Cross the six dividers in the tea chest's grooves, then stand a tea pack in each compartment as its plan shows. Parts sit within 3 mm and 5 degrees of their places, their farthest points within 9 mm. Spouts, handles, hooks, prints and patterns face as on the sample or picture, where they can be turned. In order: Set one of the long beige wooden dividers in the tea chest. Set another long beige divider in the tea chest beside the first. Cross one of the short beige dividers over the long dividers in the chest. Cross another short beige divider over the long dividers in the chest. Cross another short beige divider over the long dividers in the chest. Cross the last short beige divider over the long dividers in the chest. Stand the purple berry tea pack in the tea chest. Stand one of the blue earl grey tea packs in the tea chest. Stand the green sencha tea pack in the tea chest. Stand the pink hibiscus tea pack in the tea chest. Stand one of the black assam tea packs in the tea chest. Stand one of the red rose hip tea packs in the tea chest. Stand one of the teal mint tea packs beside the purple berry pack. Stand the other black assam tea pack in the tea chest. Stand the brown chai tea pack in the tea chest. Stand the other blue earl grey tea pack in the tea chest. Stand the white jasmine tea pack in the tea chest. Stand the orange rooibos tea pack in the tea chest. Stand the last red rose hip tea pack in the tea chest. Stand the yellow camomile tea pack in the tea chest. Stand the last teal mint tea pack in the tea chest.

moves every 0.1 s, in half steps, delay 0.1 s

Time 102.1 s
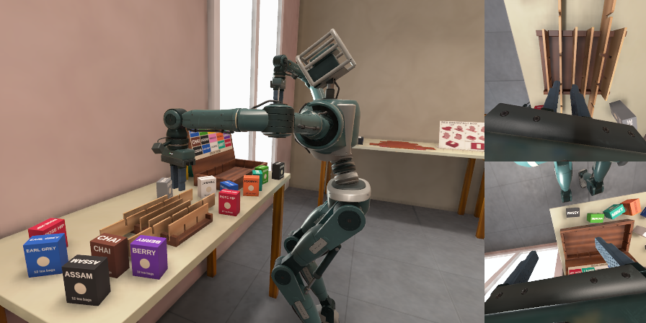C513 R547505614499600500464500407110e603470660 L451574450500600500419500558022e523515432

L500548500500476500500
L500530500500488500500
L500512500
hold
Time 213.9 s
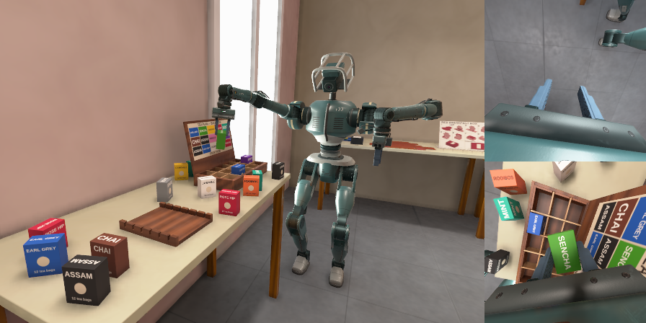C513 R472544582491598484400491500043e522500650 L652568541499600500556500583051e721507570

R477536500490538498500
R482540502491536496500
R489542500491536496500
R494542500491536496500
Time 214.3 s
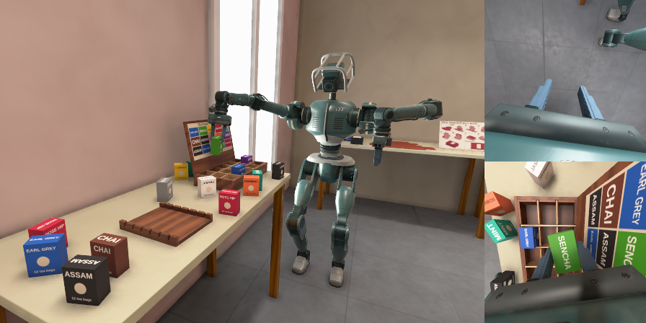C513 R468552582488597480404494528043e519503654 L652568541499600500556500583051e721507570

R496538499491532496500
R497528501494520498500
R499518502
R500508500
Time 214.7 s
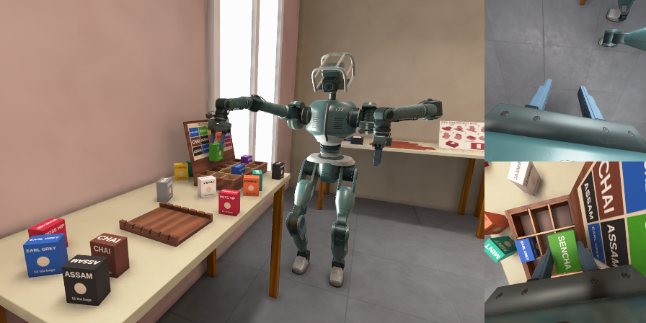C513 R467559582486596478410497543043e517504657 L652568541499600500556500583051e721507570

hold
R501500498
hold
R500500500
hold
R500504500
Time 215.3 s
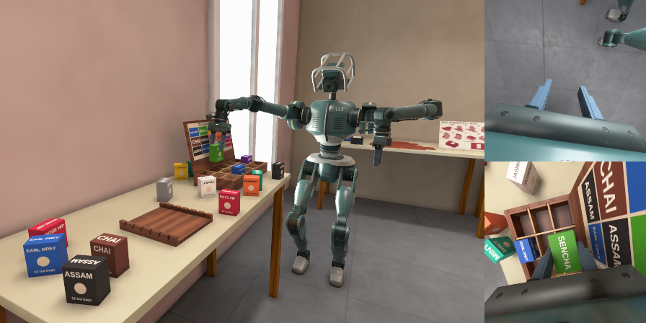C513 R467559582486597478410497543043e517504656 L652568541499600500556500583051e721507570

R500526500
R501554498498500499500
R499578497
R498588499
